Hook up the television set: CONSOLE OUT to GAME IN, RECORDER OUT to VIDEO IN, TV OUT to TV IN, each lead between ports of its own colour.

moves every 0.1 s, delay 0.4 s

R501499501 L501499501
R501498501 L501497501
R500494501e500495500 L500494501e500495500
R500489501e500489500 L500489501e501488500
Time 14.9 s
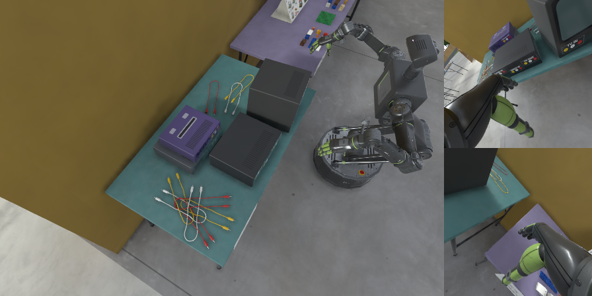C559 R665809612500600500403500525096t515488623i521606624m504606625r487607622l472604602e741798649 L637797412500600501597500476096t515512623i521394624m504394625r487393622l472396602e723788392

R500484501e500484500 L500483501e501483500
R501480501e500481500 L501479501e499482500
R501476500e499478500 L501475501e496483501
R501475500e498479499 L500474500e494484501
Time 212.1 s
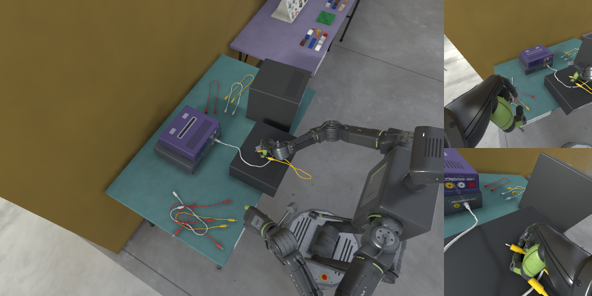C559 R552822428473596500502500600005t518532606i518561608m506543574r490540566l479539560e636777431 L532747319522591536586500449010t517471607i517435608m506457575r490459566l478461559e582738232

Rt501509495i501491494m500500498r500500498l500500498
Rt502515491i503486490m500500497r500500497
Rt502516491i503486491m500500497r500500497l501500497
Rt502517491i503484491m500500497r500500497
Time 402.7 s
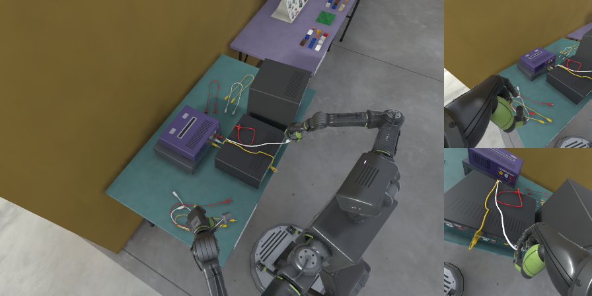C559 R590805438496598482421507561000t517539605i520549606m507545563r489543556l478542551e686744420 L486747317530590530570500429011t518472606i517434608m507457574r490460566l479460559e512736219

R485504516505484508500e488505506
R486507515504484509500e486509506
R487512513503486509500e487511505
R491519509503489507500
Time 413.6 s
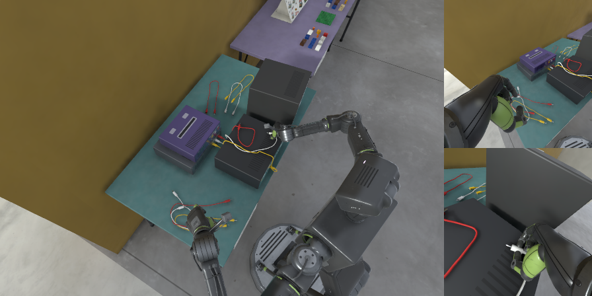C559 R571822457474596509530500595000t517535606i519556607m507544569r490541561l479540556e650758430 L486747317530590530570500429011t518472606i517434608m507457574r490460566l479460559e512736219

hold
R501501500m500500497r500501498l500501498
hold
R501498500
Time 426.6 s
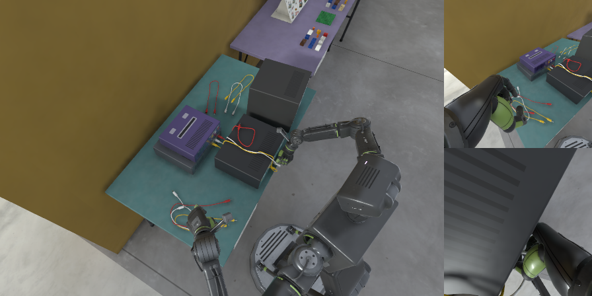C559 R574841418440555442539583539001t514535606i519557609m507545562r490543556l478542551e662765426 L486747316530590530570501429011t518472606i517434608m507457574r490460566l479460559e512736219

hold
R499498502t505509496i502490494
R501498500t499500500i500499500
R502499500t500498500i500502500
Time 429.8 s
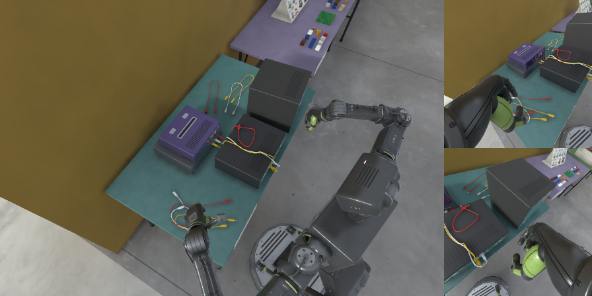C559 R603765433468593479501522598011t517529606i517566608m506544574r490540566l479539559e692737416 L483768323533593519552500414011t518472606i517434608m507457574r490460566l479460559e507738224

R505483502507491506500 L495546513499507502500
R502491501504495504500 L495545513500507503500
R501497500 L495546512500508503500e489512519
L494546512499508502500e489515522
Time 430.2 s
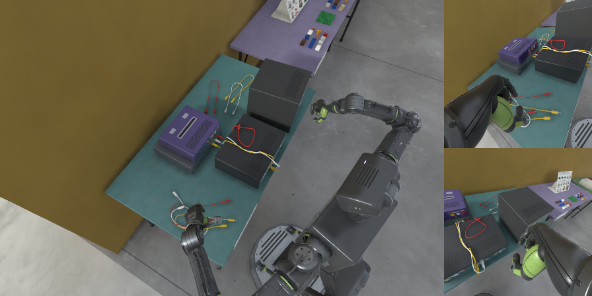C559 R606750434462592488482506598011t517529606i517566608m506544574r490540566l479539559e700737410 L481789329532594514540500408011t518472606i517434608m507457574r490460566l479460559e502742230

L494545512500508502500e491519522
L496547511500508502500
L496545509500508503500
L497543507500507503500
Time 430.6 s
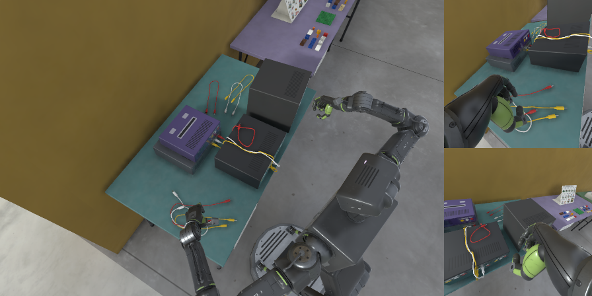C559 R607747435459590490475500597011t517529606i517566608m506544574r490540566l479539559e702737408 L479810334531595509529500404011t518472606i517434608m507457574r490460566l479460559e497749239

L498540505500505502500
L499533503500503501500
L500524501500502501500
L500513499
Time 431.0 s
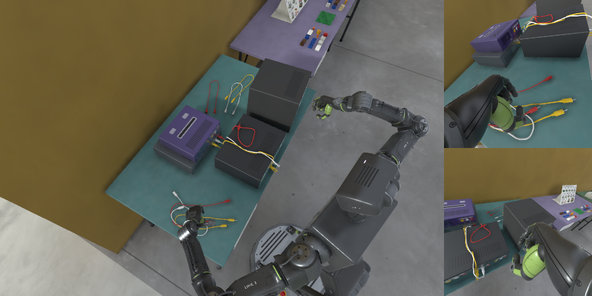C559 R607747435459590490475500597011t517529606i517566608m506544574r490540566l479539559e702737408 L477828338529595505518500402011t518472606i517434608m507457574r490460566l479460559e495757247

hold
hold
hold
hold
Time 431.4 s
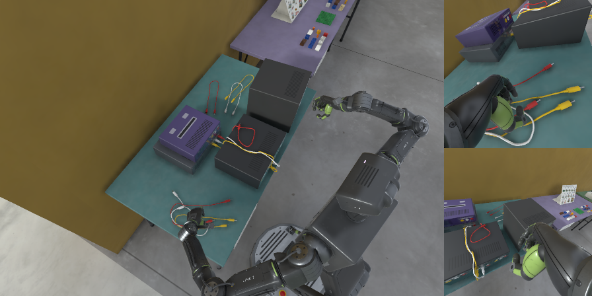C559 R607747435459590489475500597011t517529606i517566608m506544574r490540566l479539559e702737408 L476843340528596503512500401011t518472606i517434608m507457574r490460566l479460559e495765254

hold
hold
R501499498 L500499500
hold
R501499498 L500498500
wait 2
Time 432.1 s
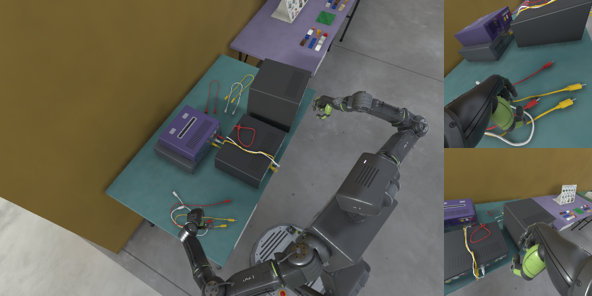C559 R607747435459590489475500597011t517529606i517566608m506544574r490540566l479539559e702737408 L476844340528596503512500401011t518472606i517434608m507457574r490460566l479460559e495766254

hold
L505501498498497502500
L510503496496493505500
L513505495495491506500
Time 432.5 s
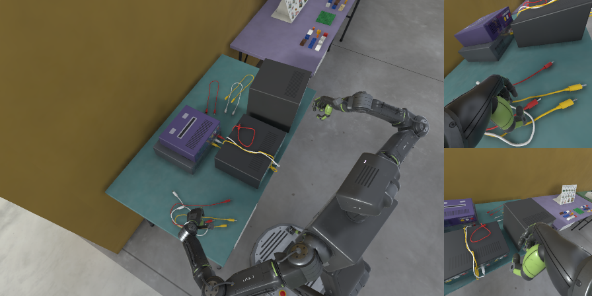C559 R607747434459590489475500597011t517529606i517566608m506544574r490540566l479539559e702737407 L476844340528596503512500401011t518472606i517434608m507457574r490460566l479460559e495766254

L514506496495491506500e497487497
L511508497496493504500
L506509498497495502500
L503509499
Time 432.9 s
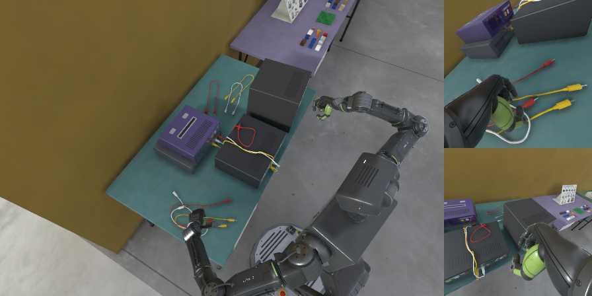C559 R607747434459590489475500597011t517529606i517566608m506544574r490540566l479539559e702737407 L478845339523597501519497402011t518472606i517434608m507457574r490460566l479460559e495764252

L502507499
L501505499
L500504499
hold
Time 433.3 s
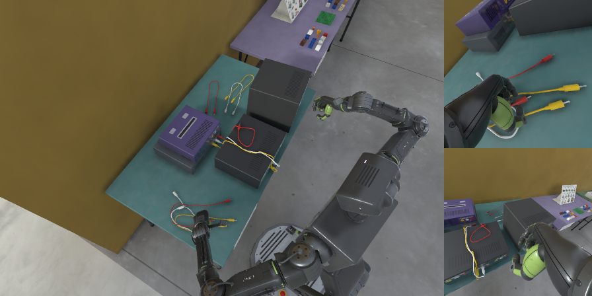C559 R607747434459590489475500597011t517529606i517566608m506544574r490540566l479539559e702736407 L482849338518598497528493404011t518472606i517434608m507457574r490460566l479460559e494761252

hold
hold
L500500499
L500501499
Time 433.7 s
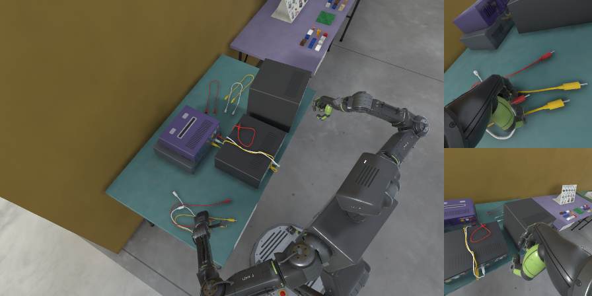C559 R607747434459590489475500597011t517529606i517566608m506544574r490540566l479539559e702736407 L482852338518598497528492404011t518472606i517434608m507457574r490460566l479460559e494762253

L501502500
L501503500
L501503499
L501503499
L500499499
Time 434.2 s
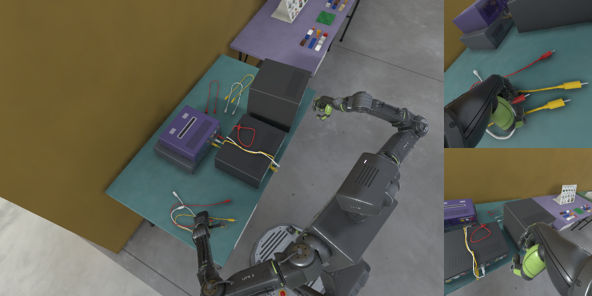C559 R607747434459590489475500597011t517529606i517566608m506544574r490540566l479539559e702736407 L482853338518598497528492404011t518472606i517434608m507457574r490460566l479460559e494763253

L501498499500500500500
L501499499i500501501
hold
hold
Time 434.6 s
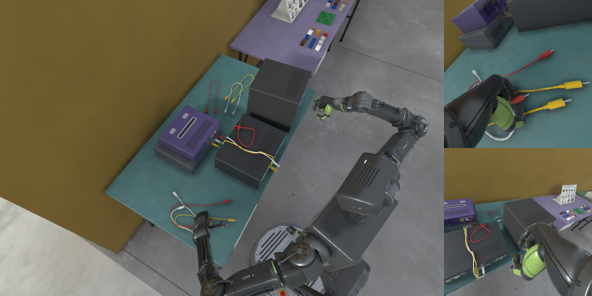C559 R607747434459590489475500597011t517529606i517566608m506544574r490540566l479539559e702736407 L482853338518598498528493404011t518472606i518434607m507457574r490460566l479460559e494763254

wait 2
L501498498t500498500i500503500
L502497498t500495500i501506500
hold
Li501506500
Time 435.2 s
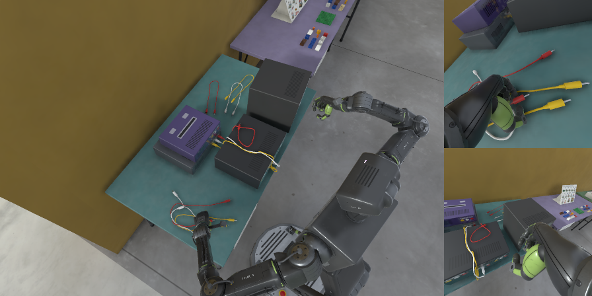C559 R607747434459590489475500597011t517529606i517566608m506544574r490540566l479539559e702736407 L482853338517598498528493404011t518472606i517435608m507457574r490460566l479460559e494763253

Lt500498500i501506500
L500500499i501506500
Lt500499498i500503497
Lt501489494i502511493m500500497r500500497l500500498
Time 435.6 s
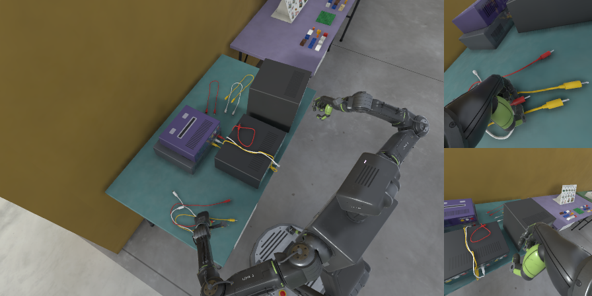C559 R607747434459590489475500597011t517529606i517566608m506544574r490540566l479539559e702736407 L482853338518598498528493404005t518468606i518440608m507457574r490460566l479460559e494763253

Lt502482490i503517489
Lt502481490i503518488m500500497r500500497l500500497
L500497500m500500497r500500497
L500494500t502481489i503518487m500500497r500500497l501499498
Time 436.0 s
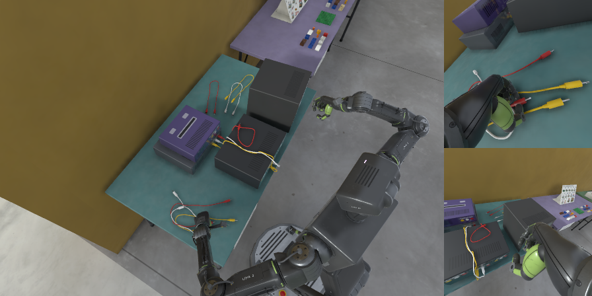C559 R607747434459590489475500597011t517529606i517566608m506544574r490540566l479539559e702736407 L482853338518598498528493404002t518467606i519444608m507457574r490460566l479460559e494763253

L500491499m500500497r500500497l501499498
L501489499m500500497r500500497l500499498
L501492500
Lm500500497r500499497l500500498
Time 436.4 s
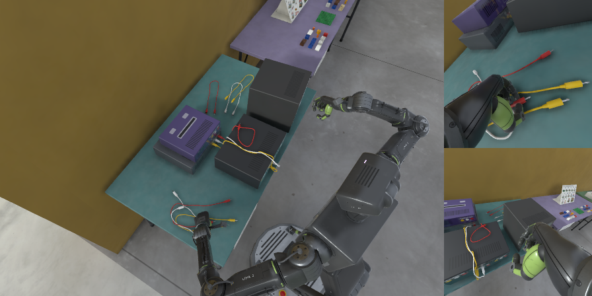C559 R607747434459590489475500597011t517529606i517566608m506544574r490540566l479539559e702736407 L482852338518598498528493404000t518466606i519445608m507457570r490460562l479460556e494763253

hold
hold
L497488499m500499498r500499499l500499499
L493475499
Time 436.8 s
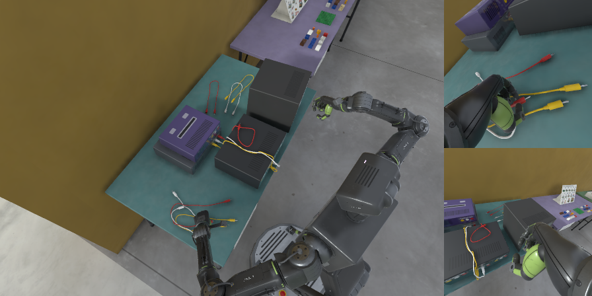C559 R607747434459590489475500597011t517529606i517566608m506544574r490540566l479539559e702736407 L482849338517598498528493404000t518466606i519445608m507456566r490460559l478459553e494761252

L487465500501500499500
L481461501502500498500r499498499
L476460501503501497500
L474462501503501496500
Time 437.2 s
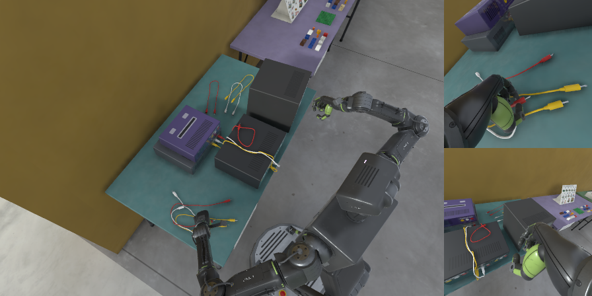C559 R607747434459590489475500597011t517529606i517566608m506544574r490540566l479539559e702736407 L481846338517598498528493404001t518466606i519445608m507456563r490459557l478459552e494759250

L471464502504500495500
L470465503504500495500
L472464504503500496500
L475462503503498496500e495491510
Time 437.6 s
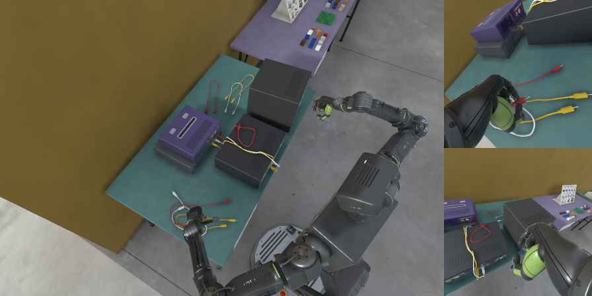C559 R607747434459590489475500597011t517529606i517566608m506544574r490540566l479539559e702736407 L472830339521598501527495404001t518466606i519445609m507455563r490457556l478458551e494755249

L478459503504497497500e496488507
L480457503504496498500
L483457503503495498500
L486457502503494499500
